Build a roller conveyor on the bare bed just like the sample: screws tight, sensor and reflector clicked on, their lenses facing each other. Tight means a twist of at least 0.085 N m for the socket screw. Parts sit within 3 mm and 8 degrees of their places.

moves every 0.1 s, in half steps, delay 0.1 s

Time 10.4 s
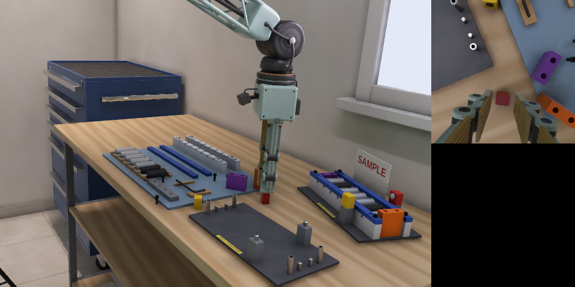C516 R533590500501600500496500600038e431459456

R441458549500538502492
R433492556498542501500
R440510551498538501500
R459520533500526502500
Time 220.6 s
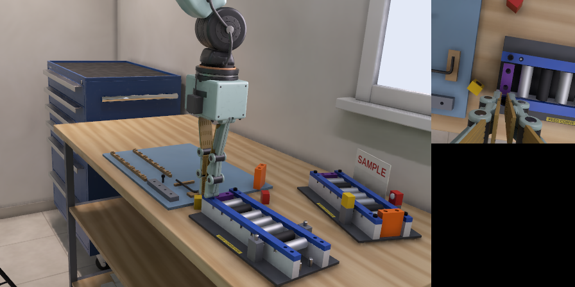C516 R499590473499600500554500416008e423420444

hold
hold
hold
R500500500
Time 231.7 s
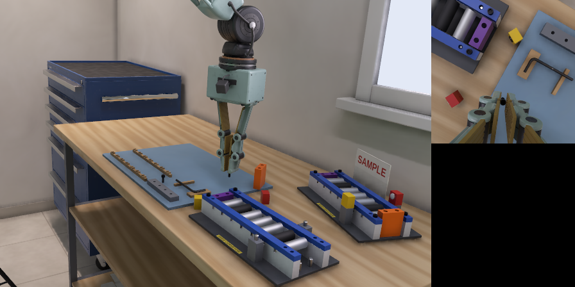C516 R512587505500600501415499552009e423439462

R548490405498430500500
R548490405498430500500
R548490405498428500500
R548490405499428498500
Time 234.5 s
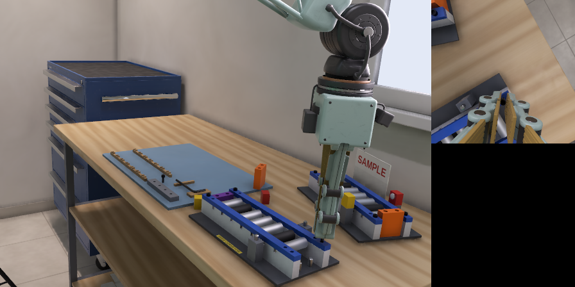C516 R552587427500600500491500400009e443459412

R500510500
R500506500
hold
hold
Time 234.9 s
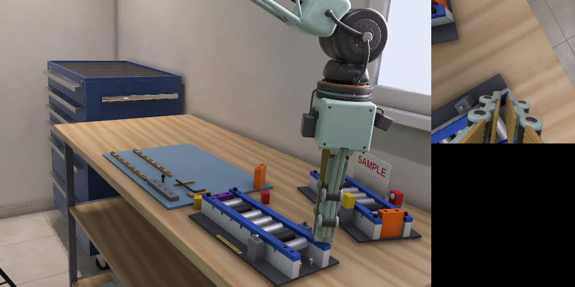C516 R552589427500600500492500400008e443460413

R500500500500534500500
R500500500500568500500
R500500500500584500500
R500500500500582500500
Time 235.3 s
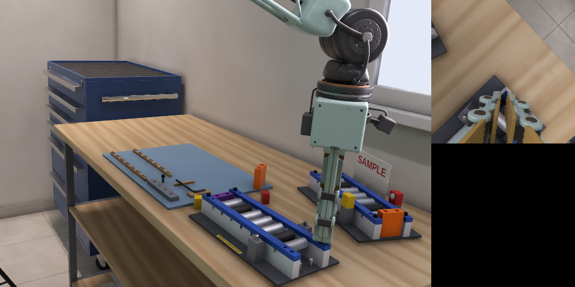C516 R552589427500600500454500411008e443460412

R500500500500582500500
R500500500500582500500
R500500500500582500500
R500500502500582500500
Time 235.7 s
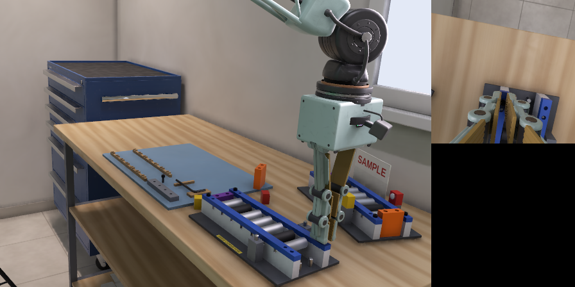C516 R552589427500600500411500454008e443460412

R500500502500582500500
R501500502500582500500
R501500502500582500500
R501500502500584500500
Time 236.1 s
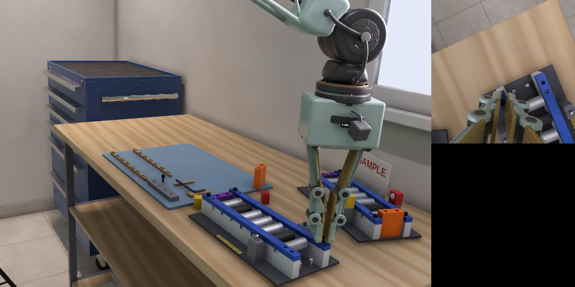C516 R552589427500600500401500513008e443460413

R501500502500584500500
R501500502500582500500
R501500502500582500500
R502500500500582498500
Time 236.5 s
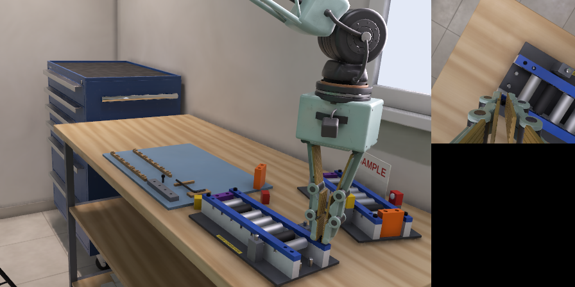C516 R551589427500600499427500568008e443460413

R504500501502582499500
R504500501500582498500
R504500501500584500500
R504500501500584500500
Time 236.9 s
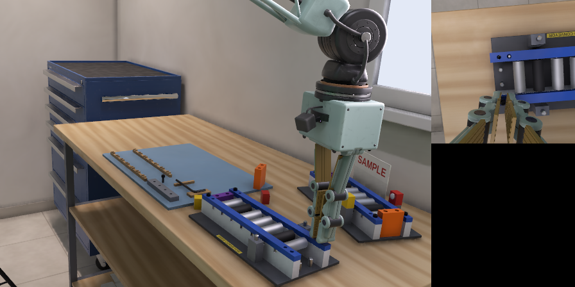C516 R551589427500600499471500596008e443460413

R504500501502582499500
R504500501500582498500
R504500501500584498500
R504500501500582500500
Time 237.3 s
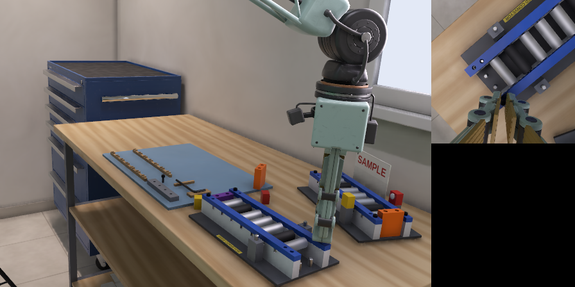C516 R551589427500600500540500592008e443460413

R504500499500582498500
R504500499500582498500
R504500499500584498500
R504500499500584500500
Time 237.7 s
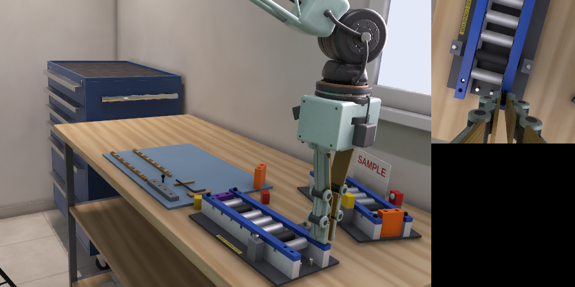C516 R551589427500600500581500559008e443460413

R504500499500582500500
R504500499500582498500
R502500499499582498500
R502500499498582500500
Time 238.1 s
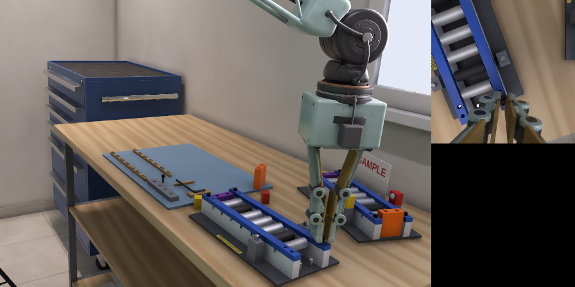C516 R552589427500600500600500501008e443461413

R502500499500584500500
R503500497500584498500
R503500497500582498500
R502500499500582500500
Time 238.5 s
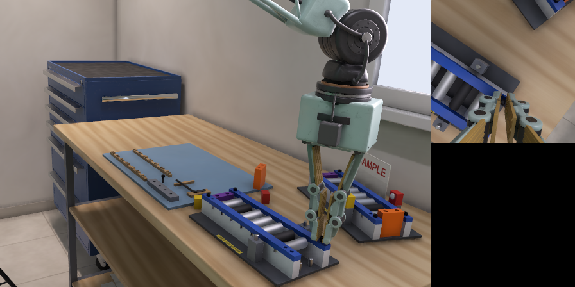C516 R552589427500600500578500437008e443460413

R500500498500584500500
R500500498498576500500
R500500498498550500500
R500500498500526500510
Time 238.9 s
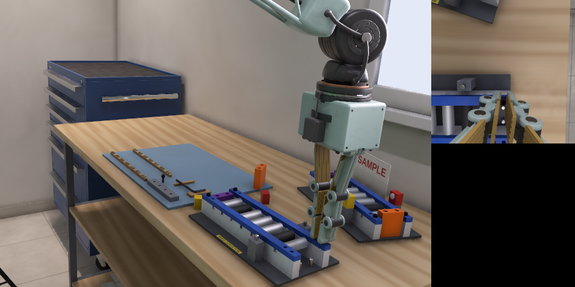C516 R552589427500600500536500407008e443461413

R500500498500512498506
hold
hold
hold
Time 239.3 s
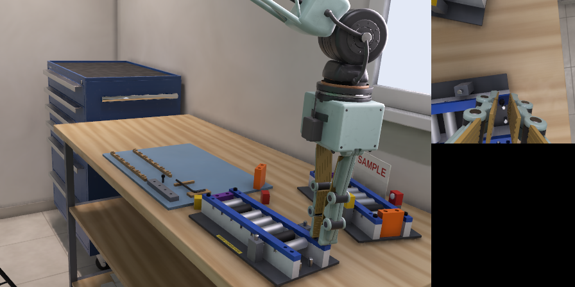C516 R552589426500600500531500405015e443460412

hold
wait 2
R500502500500464500500
R500502502500430500500
R500502502500416500500
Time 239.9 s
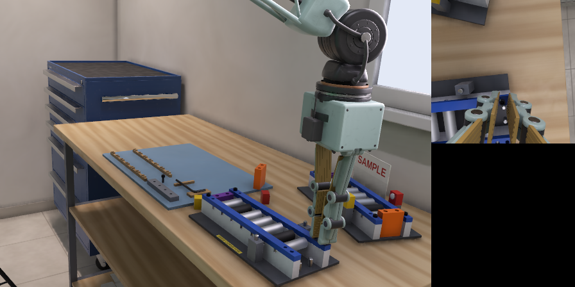C516 R552589427500600500540500408015e443460413

R500500500500416500500
R500500500500416500500
R500500500500416500500
R500500500500416500500
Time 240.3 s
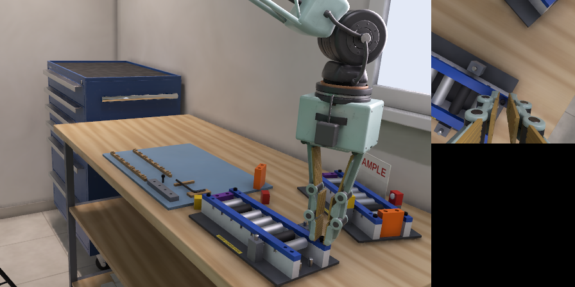C516 R552589427500600500586500449015e443460413

R500500500500416500500
R500500500500416500500
R500500500500416500500
R500500500500416500500
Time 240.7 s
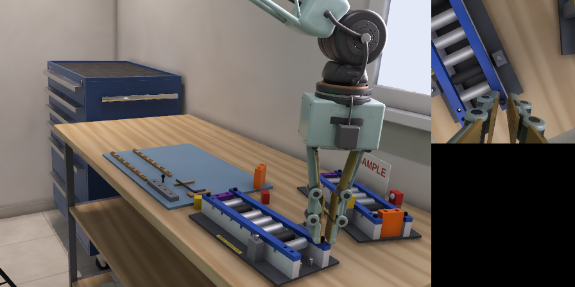C516 R552589427500600500600500509015e443460413

R500500500500416500500
R500500500500416500500
R500500500500416500500
R500500500500416500500
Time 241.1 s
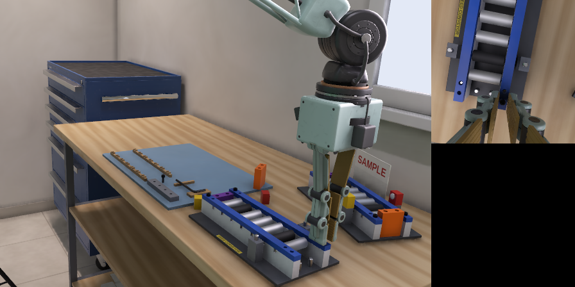C516 R552589427500600500570500571015e443460413

R500500500500416500500
R500500500500416500500
R500500500498416500500
R500500500498416500500
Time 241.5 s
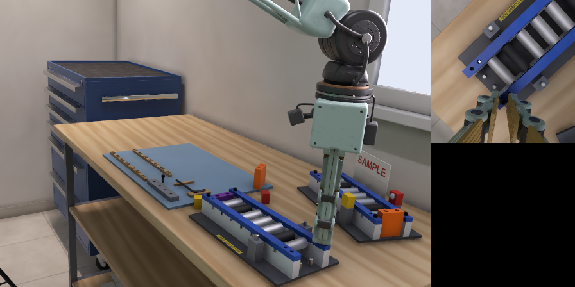C516 R552589427500600500523500597015e443460413

R500498500500416500500
R500500500500416500500
R500500500500416500500
R500500500500416500500
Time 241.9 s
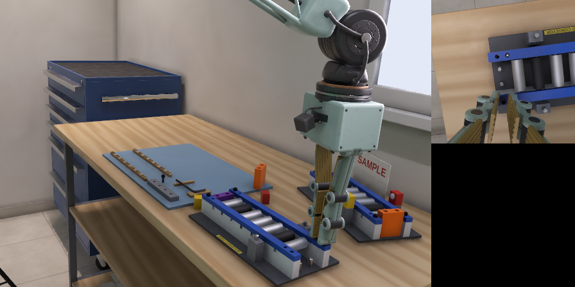C516 R552589427500600500461500592015e443460413

R502500500500416500500
R500500500500418500500
R500500500500416500500
R500500500500416500500
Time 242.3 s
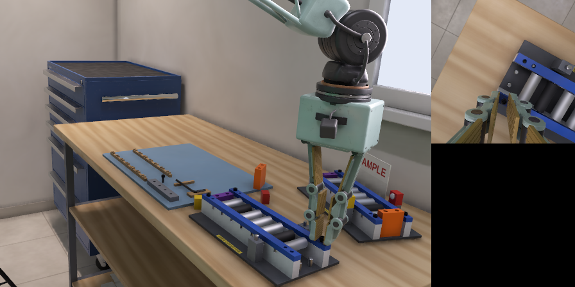C516 R552589427500600500411500546015e443460413

R500500500500416500500
R500500500500416500500
R500500500500416500500
R500500500500416500500
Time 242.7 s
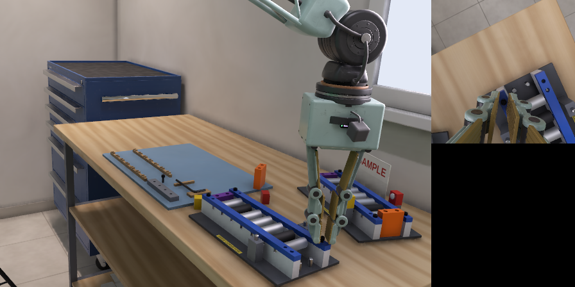C516 R552589427500600500400500493015e443460413

R500502500500416500500
R500500500500416500500
R500500500500416500500
R500500500500416500500
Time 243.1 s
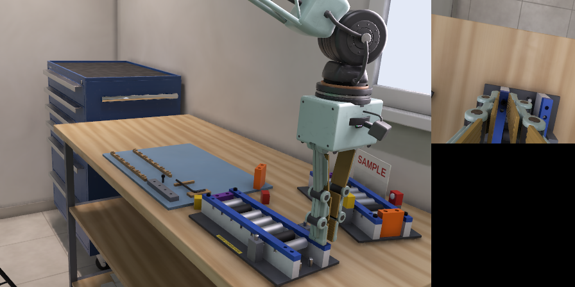C516 R552589427500600500429500430015e443460413

R500498500500418500500
R500500500500416500500
R500500500500426500485
R500500500500458500500
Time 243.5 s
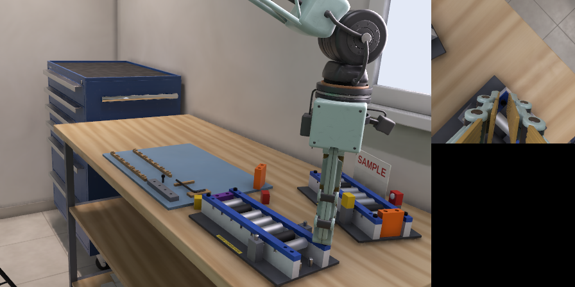C516 R552589427500600500482500402015e443460413

hold
hold
R500500500500500500500
hold
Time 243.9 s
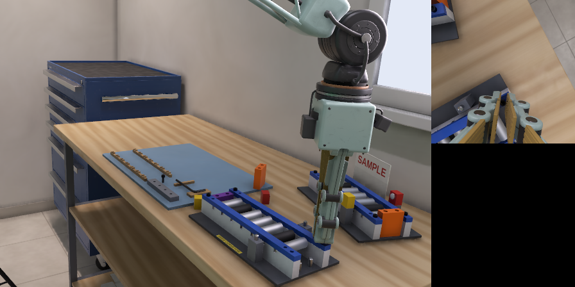C516 R552589427500600500494500400008e443460413

R500500500500510500500
R500500500500542500500
R500500500500570500500
R500500500500582500500
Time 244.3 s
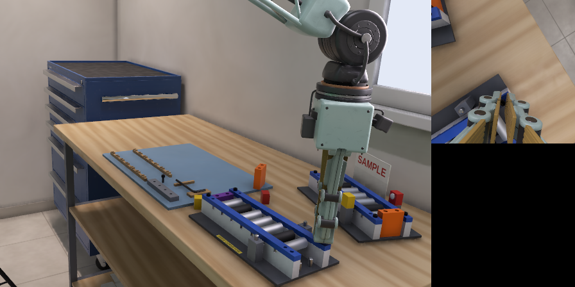C516 R552589427500600500474500403008e443460413

R500500500500582500500
R500500500500582500500
R501500502500582500500
R501500502500584500500
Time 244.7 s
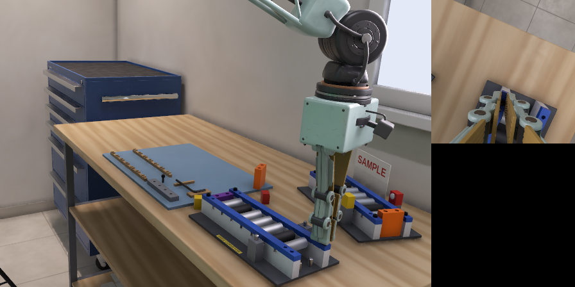C516 R552589427500600500423500436008e443461413

R501500502500584500500
R502500500500582500500
R502500500500582498500
R501500502500584498500
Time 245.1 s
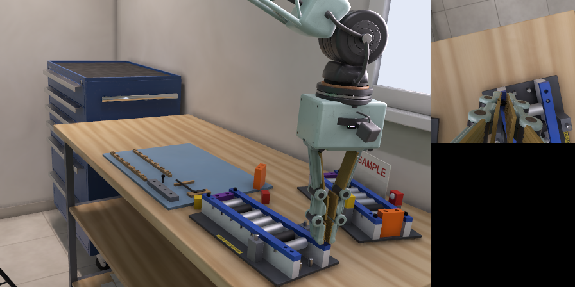C516 R552589427500600500401500485008e443461413

R501500502500584500500
R503500503500582500500
R503500503500582500500
R504500501500582498500
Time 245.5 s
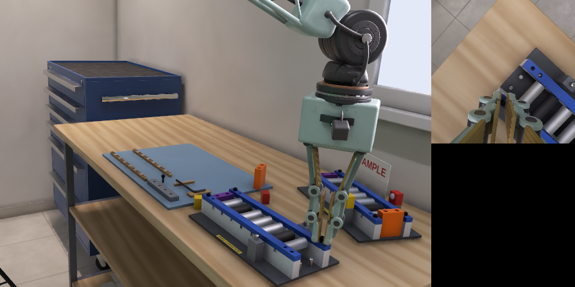C516 R551589427499600499411500545008e443461413

R502500500500584498500
R502500500500584498500
R504500501500582498500
R504500501500582500500
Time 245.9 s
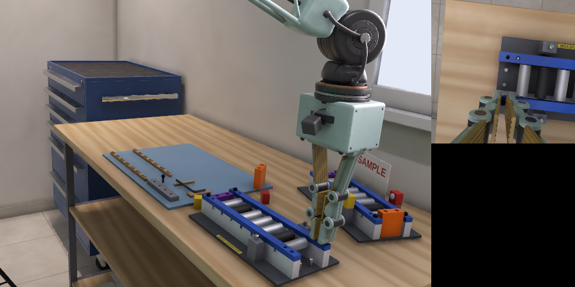C516 R551589427500600500453500588008e443460413

R504500501500582500500
R502500500500584498500
R502500500500584498500
R502500500500582498500
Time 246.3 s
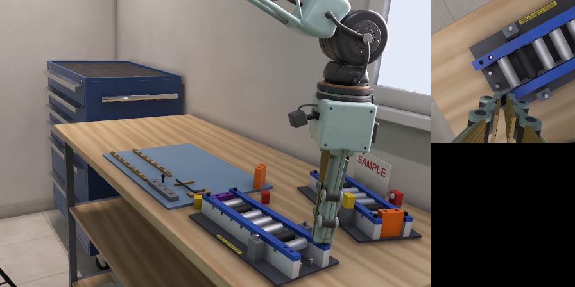C516 R551589427500600500521500598008e443460413

R504500501500582500500
R502500500500584500500
R502500499500584498500
R502500499500582498500
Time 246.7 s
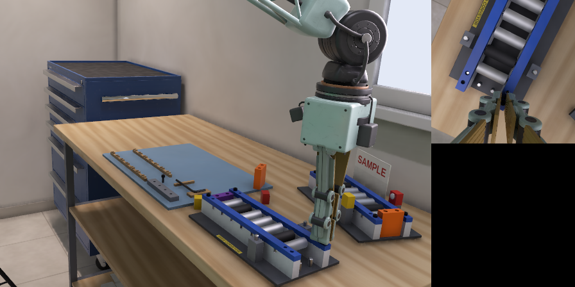C516 R552589427499600500573501568008e443461413

R502500500500582498500
R502500500500584500500
R502500500500584500500
R502500499500582500500
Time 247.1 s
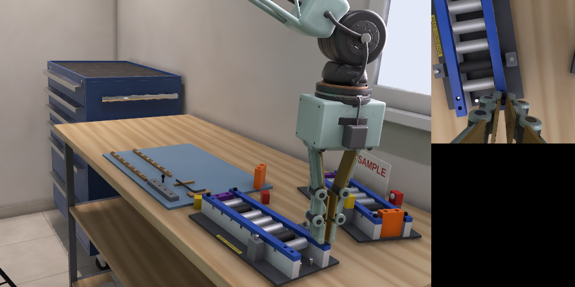C516 R552589427500600500598500521008e443460413

R502500499500582500500
R502500500500584498500
R502500500500584498500
R502500500500582500500
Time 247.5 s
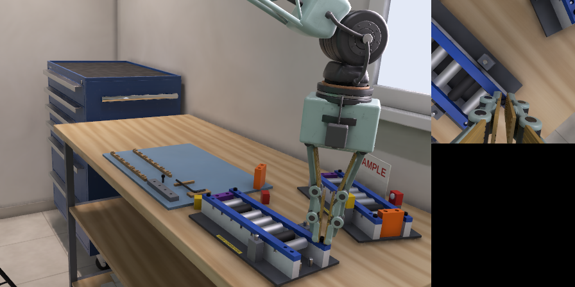C516 R552589427500600500588500453008e443460413

R502500500500582500500
R502500500500582500500
R502500500500570498500
R502500500500546500500
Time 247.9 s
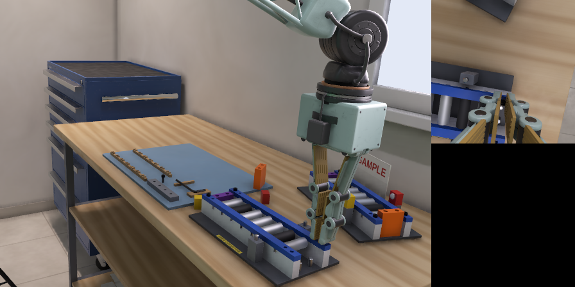C516 R552589427500600500546500411008e443461413

R502500500500524500510
R502500500500508500507
hold
hold
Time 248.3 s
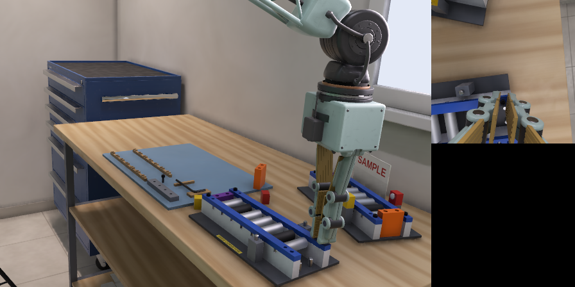C516 R552589427499600500531501405017e443461413

hold
hold
R500500500500466500500
R500500500500432500500
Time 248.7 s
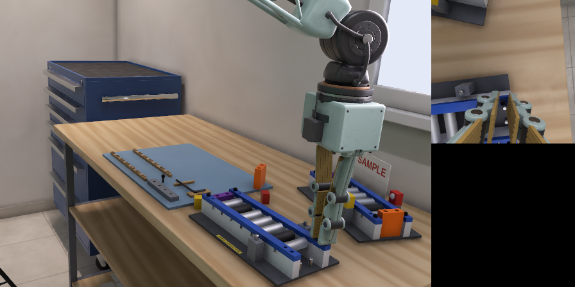C516 R552589427500600500534500406015e443461413

R500500500500416500500
R500500500500414500500
R500500500500414500500
R500500500500416500500
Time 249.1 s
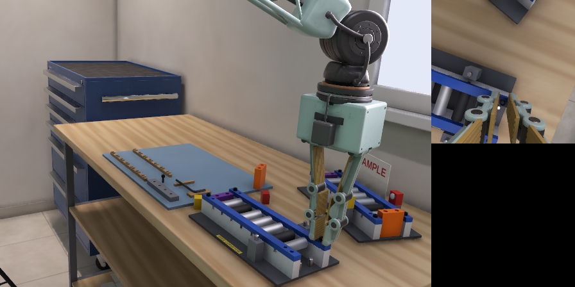C516 R552589427500600500582500443015e443461413

R500500500500416500500
R500500500500416500500
R500500500500416500500
R500500500500416500500
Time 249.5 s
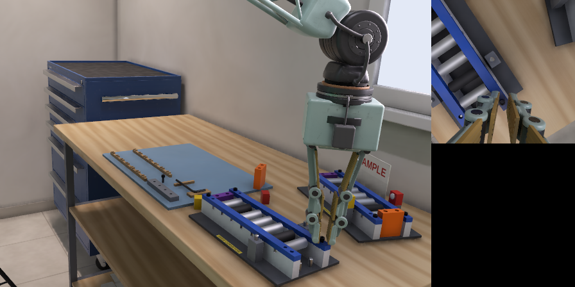C516 R552590427500600500600500501015e443461413

R500500500500416500500
R498500500500418500500
R498500500500416500500
R500500500500416500500
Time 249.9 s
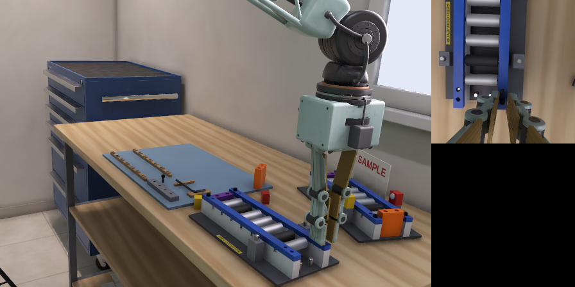C516 R552590427500600500585500553015e443461413

R502500500500416500500
R500500500500416500500
R500500500500416500500
R500500500500416500500
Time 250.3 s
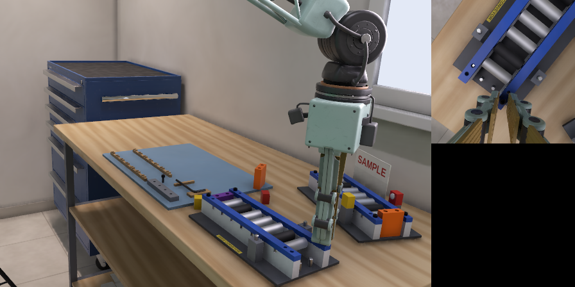C516 R552590427500600500538500593015e443460413

R500500500500416500500
R500500500500416500500
R500500500500416500500
R500502500500416500500
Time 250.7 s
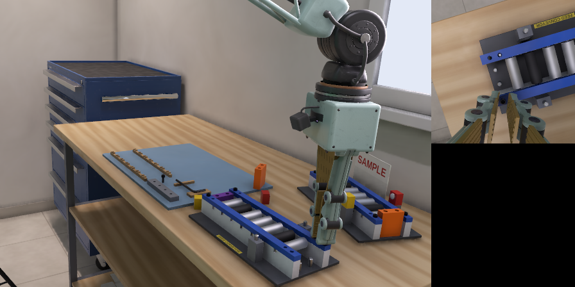C516 R552589427500600500469500595015e443460413

R500500500500416500500
R500500500500416500500
R500500500500418500500
R500500500500418500500
